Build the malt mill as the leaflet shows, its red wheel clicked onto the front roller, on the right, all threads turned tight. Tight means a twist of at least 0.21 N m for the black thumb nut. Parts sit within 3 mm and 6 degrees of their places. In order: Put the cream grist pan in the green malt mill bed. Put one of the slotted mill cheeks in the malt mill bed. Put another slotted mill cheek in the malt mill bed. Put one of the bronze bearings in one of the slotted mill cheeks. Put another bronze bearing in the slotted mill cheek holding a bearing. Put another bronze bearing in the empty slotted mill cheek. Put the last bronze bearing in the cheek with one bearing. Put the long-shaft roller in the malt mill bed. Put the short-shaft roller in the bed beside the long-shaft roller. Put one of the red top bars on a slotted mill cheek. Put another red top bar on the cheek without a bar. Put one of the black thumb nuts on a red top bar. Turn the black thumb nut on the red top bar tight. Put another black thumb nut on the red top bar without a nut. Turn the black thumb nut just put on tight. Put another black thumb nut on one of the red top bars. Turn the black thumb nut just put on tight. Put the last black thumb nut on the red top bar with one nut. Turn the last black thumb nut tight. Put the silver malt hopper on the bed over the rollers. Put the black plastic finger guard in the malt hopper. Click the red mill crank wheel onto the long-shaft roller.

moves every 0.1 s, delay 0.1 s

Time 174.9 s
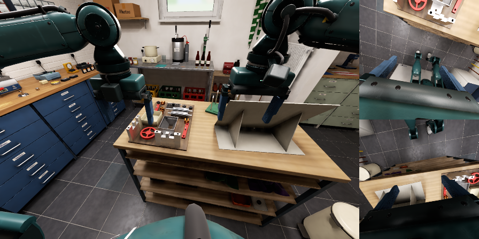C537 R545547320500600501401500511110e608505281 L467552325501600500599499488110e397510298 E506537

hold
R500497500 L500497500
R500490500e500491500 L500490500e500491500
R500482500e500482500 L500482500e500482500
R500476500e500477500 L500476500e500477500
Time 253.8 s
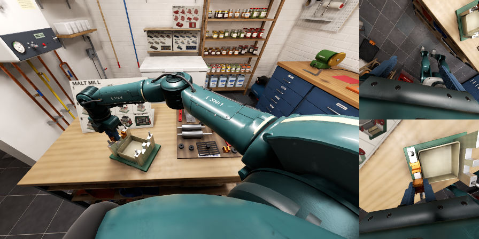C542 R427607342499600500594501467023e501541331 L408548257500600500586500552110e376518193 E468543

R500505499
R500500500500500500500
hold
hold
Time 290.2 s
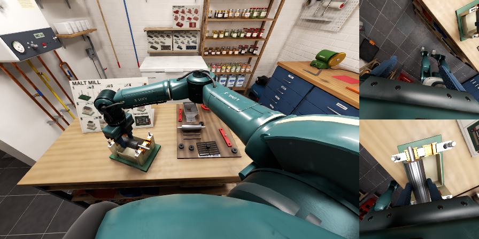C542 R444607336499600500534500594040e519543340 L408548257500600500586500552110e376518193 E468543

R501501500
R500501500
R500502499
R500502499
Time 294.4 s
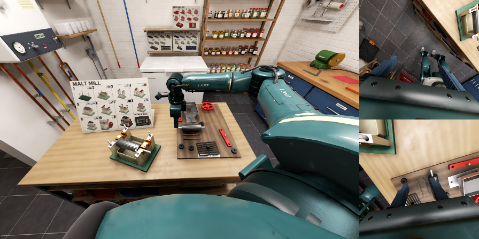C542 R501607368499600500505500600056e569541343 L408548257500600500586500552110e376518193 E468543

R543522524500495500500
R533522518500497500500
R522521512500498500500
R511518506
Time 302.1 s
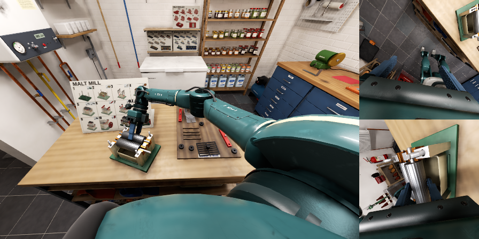C542 R447611345476573436524568569040e522557339 L408548257500600500586500552110e376518193 E468543

R500502500
R500502500
R501501500
R501499500
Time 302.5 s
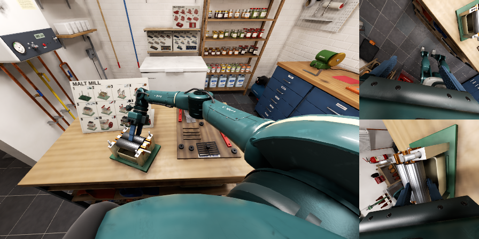C542 R447613345476573436524568569040e520558338 L408548257500600500586500552110e376518193 E468543

hold
hold
R500500499500500500510
R500500499500500500506
hold
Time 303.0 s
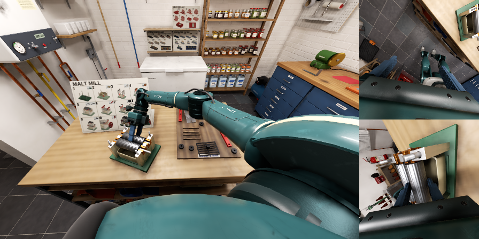C542 R446613345476573436524568569046e520558338 L408548257500600500586500552110e376518193 E468543

hold
hold
hold
hold
hold
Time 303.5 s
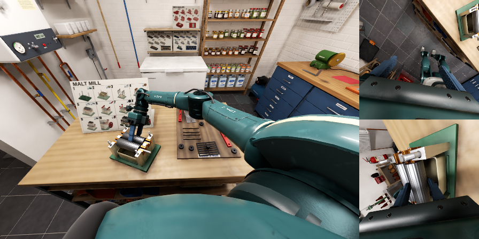C542 R447614345476573436524568569046e520558338 L408548257500600500586500552110e376518193 E468543

hold
R500501501
hold
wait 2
R501494504
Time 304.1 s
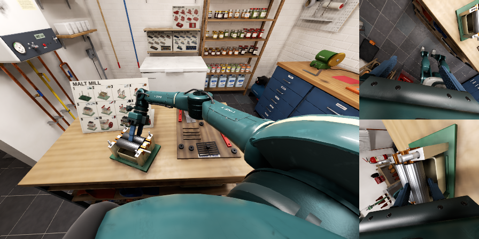C542 R447614345476573436524568569046e520559338 L408548257500600500586500552110e376518193 E468543

R503488509500500499500
R504480509501503496500
R504475509503506492500
R513479517505510487500
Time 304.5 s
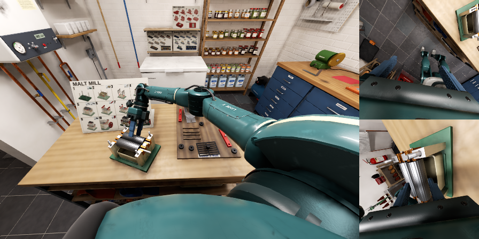C542 R448608348477575437529567569046e520556339 L408548257500600500586500552110e376518193 E468543

R522487526506514482500
R527495530507518479500
R526499530509520479469
R525501529510520480500
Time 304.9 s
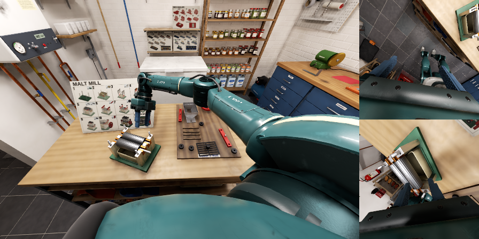C542 R457603359486585449560548564045e524548342 L408548257500600500586500552110e376518193 E468543

R523501527511521481500
R522502526511522482500
R522502526512522483500
R521502526513522484500
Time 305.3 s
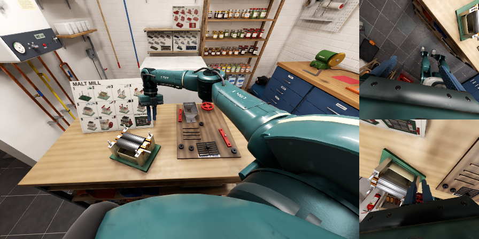C542 R467604370497594466588519545015e527543343 L408548257500600500586500552110e376518193 E468543

R521502525514523486500
R521502524515523487500
R521502525515523488500
R521501525516524489500
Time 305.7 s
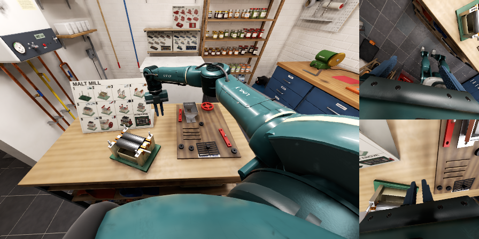C542 R477605381509598485599493513015e530539344 L408548257500600500586500552110e376518193 E468543

R521502525517524491500
R522502526518523492500
R522502527518523493500
R523503527519524495500e504493501
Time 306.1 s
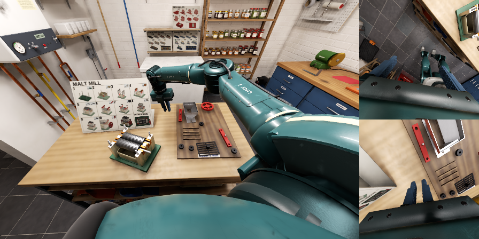C542 R486605392520598505595482474015e532537345 L408548257500600500586500552110e376518193 E468543

R524503529520523496500e505496501
R526504530520522497500e505500501
R526507530519521499500
R522510527516517500500
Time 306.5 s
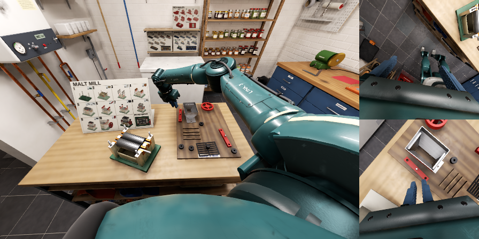C542 R497607405530592523579489439015e534536345 L408549257500600500586500552110e376519193 E468543

R518513522513512500500
R510514512508506500500
R503512504
R500507500
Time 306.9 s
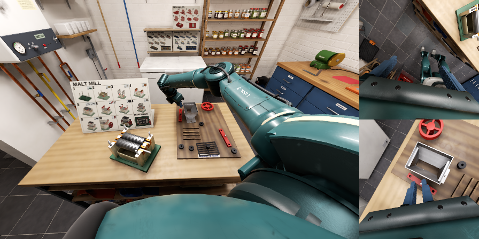C542 R503613412534588532568500427015e535539345 L408549257500600500586500552110e376519193 E468543

hold
hold
hold
R500508500
R501516500499500500500
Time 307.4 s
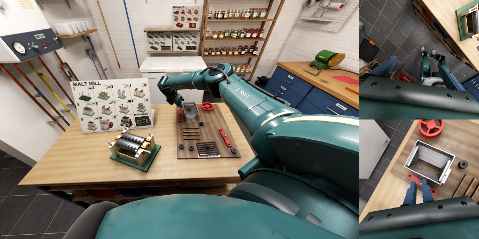C542 R503614412534588533568500427015e535540345 L408549257500600500586500552110e376519193 E468543

R501523499
R500526500
R500523500500500501500
R500518500
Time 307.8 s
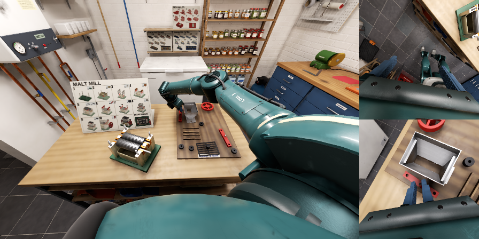C542 R503623412534588532568500427015e532546344 L408549257500600500586500552110e376519193 E468543

R500513500
R499511499
hold
R500502500
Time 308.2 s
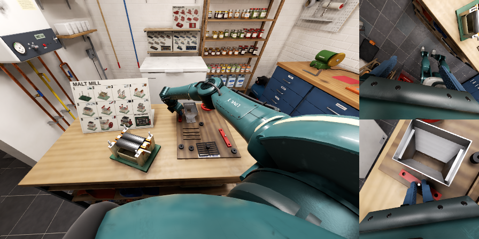C542 R503630412534589532568500427015e530551343 L408549257500600500586500552110e376519193 E468543

hold
R501500500500500500485
hold
hold
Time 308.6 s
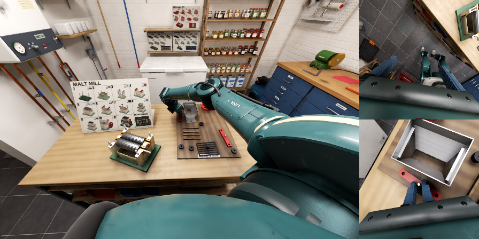C542 R503630412533589532568500427010e530551343 L408549257500600500586500552110e376519193 E468543

hold
hold
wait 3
R500493500
R499485500499499500500
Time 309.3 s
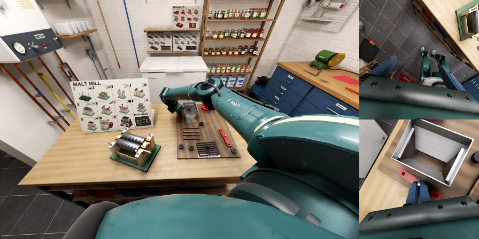C542 R503630412533589532568500427007e530551343 L408549257500600500586500552110e376519193 E468543

R496475497497494500500
R493469493493488500500
R487467486490482500500
R481470479488478500500
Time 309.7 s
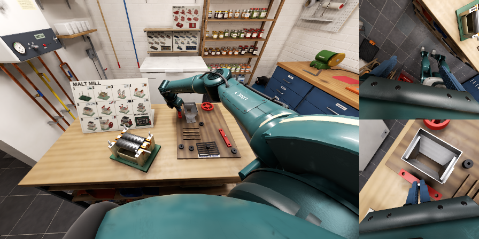C542 R501619410530591530577496436007e535544345 L408549257500600500586500552110e376519193 E468543

R478475475488474500500
R476481473488473501500
R477487473489473501500
R477490474489472502500
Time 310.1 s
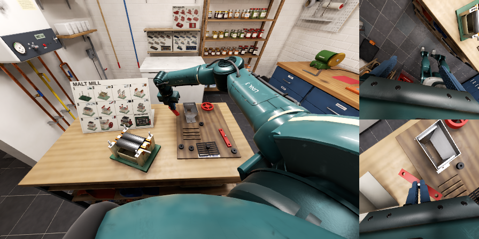C542 R491609399519596523595488472007e540535346 L408549257500600500586500552110e376519193 E468543

R477492475490472503500
R477493475491472503500e501494500
R477494475492472504500
R478495475493471504500
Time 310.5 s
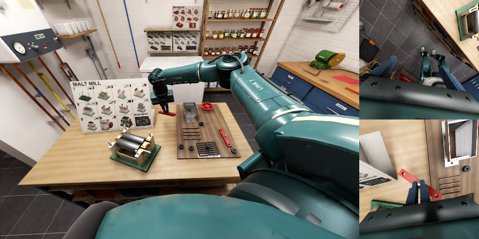C542 R482605388507599515598491516007e542533346 L408549257500600500586500552110e376519193 E468543

R478495476494471505500
R478495477494471506500
R478495477495471506500
R478495477496472506500
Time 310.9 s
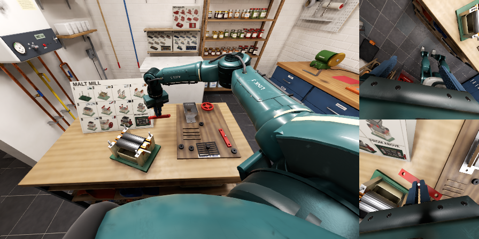C542 R472603378494600507583501556007e543533346 L408549257500600500586500552110e376519193 E468543

R477494478498472507500
R476494478498471508500
R476493478499471509500
R475493477500472509500
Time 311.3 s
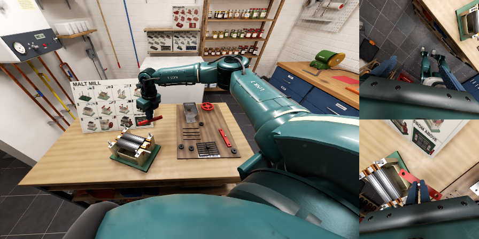C542 R462601368482598499551510586007e542534346 L408549257500600500586500552110e376519193 E468543

R473492478501472510500
R472491478501472510500
R470490479502472511500
R468489480503473511500
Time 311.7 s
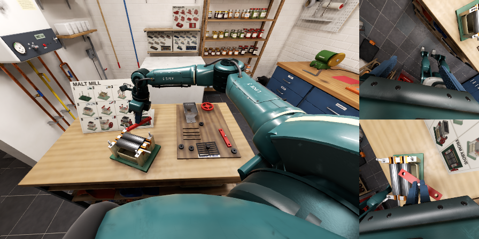C542 R450597359471595491509512599007e539537346 L408549257500600500586500552110e376519193 E468543

R465488480504474511500
R464489480504476511500e479502496
R466494482504480510500
R472500485504484508500
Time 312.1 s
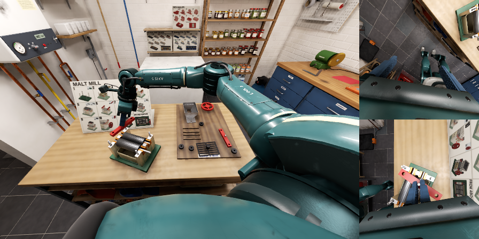C542 R435592350460590483471505595007e531539344 L408549257500600500586500552110e376518193 E468543

R483506491502490505500
R493509497501496503500
R498506499
R500502500
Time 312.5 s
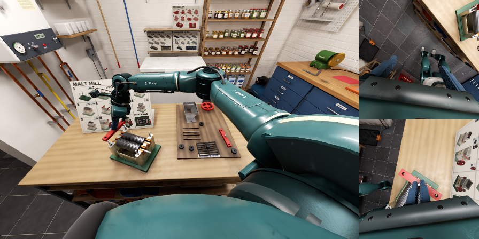C542 R428595347457588481459499591007e526542343 L408548257500600500586500552110e376518193 E468543

R500500500500500500500
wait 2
R501502500500499500500
R502504500500498499500
R501505501
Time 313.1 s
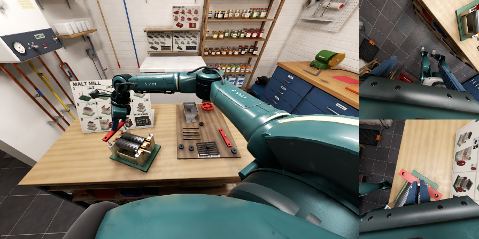C542 R428595347457588481458499591007e526542343 L408549257500600500586500552110e376518193 E468543

R500506501
R500506500
R500505499
R500504499
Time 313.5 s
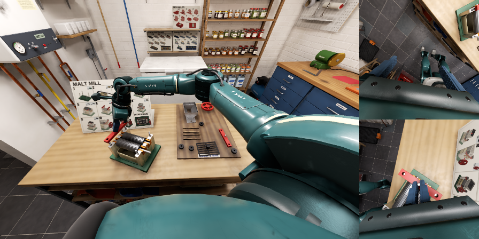C542 R429598347458588480457500590007e525543343 L408549257500600500586500552110e376518193 E468543

R500505500
R500505500
R500505500
R500505500
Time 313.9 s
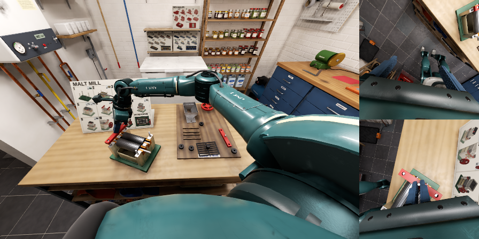C542 R429600347458588480457499590007e525544343 L408549257500600500586500552110e376518193 E468543

R500506500
R500505500
R500505500
R500505500
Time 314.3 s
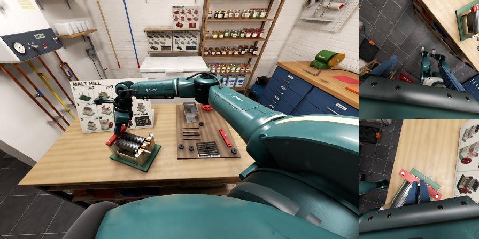C542 R429602347458588480457500590007e525546342 L408549257500600500586500552110e376518193 E468543

R500505500
R500505500
R500505500
R500503500
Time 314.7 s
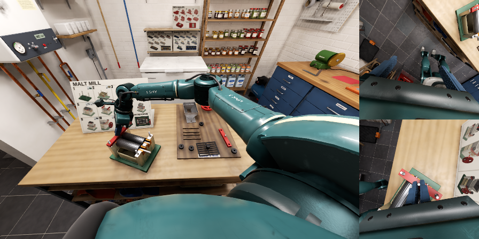C542 R429605347458588480457499590007e525547342 L408549257500600500586500552110e376518193 E468543

hold
hold
R500502500500500500511
hold
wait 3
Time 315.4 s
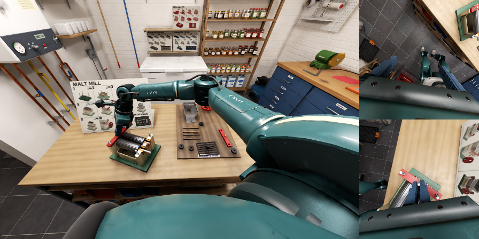C542 R429605347457588481457499590007e525547342 L408549257500600500586500552110e376519193 E468543

hold
R500502500
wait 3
R500495500
R500487500
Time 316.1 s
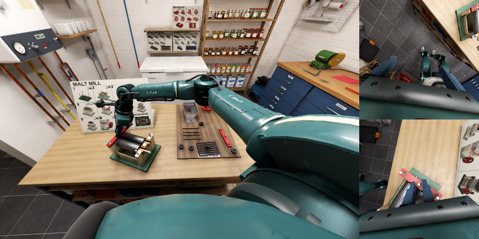C542 R429605347457588481457499590018e525547342 L408548257500600500586500552110e376519193 E468543

R503477501499501499500
R510473502499502498506
R526473504498504496500
R542478506497506494500
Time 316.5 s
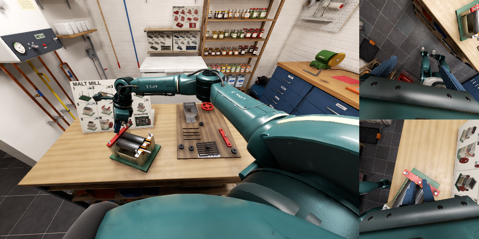C542 R431597347458589480458500591018e527543343 L408549257500600500586500552110e376518193 E468543

R554488507496509492500
R561498507496510490500
R564505508496511489500e546491502 Le500500499
R564509508496512488500
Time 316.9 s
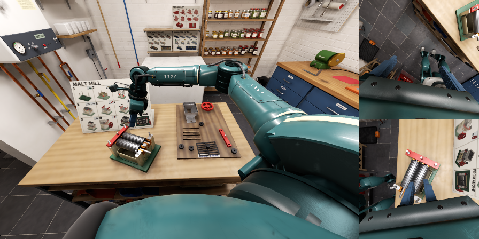C542 R452591350466592481470509595024e544538346 L408548257500600500586500552110e376519193 E468543

R564512508496513487500
R563514508496514487500
R563514508497515486500
R563514508498515486500
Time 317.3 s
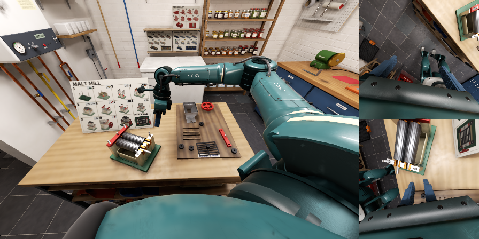C542 R479595353478596481492518598024e563536345 L408548257500600500586500552110e376518193 E468543

R563514507499515486500
R564515507499515486500e534499487
R563514508500515486500e532499486
R563513509501515487500e529500485
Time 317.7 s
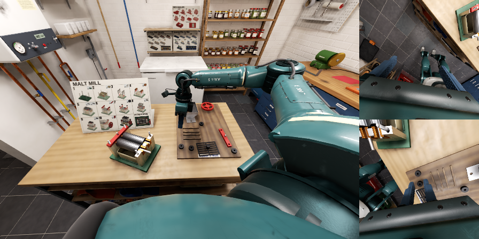C542 R506602356493598482518519596024e579536339 L408548257500600500586500552110e376518193 E468543

R562514508501514487500
R562514507501513488500
R562515507502513489500
R561516508503512490500
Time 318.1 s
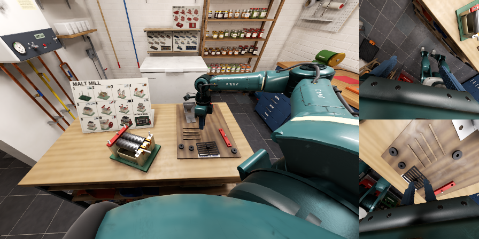C542 R533608359508598483541513590024e592537332 L408548257500600500586500552110e376518193 E468543

R558516508502510491500
R554517507502508492500
R543519505502506494500
R529519503502504496500
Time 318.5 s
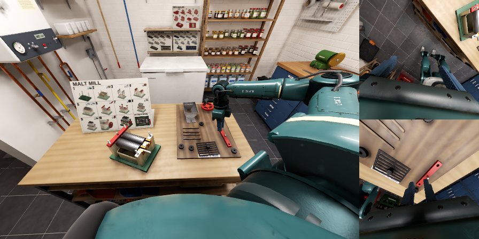C542 R559615363518597484556504583024e602539324 L408548257500600500586500552110e376518193 E468543

R515516502501502497500
R505513501
R499507500500500500500
R499503500
